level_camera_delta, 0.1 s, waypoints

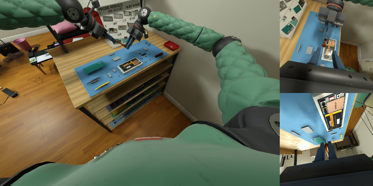R -89 364 631, -58 70 -41, 56 -2 -83, 12. L -163 281 566, 53 74 41, 62 0 -79, 38. Base. Camera 504, 0 83 55, 100 0 0

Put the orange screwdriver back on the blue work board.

R533506542506530481488 L500500489500501500500 B500500501
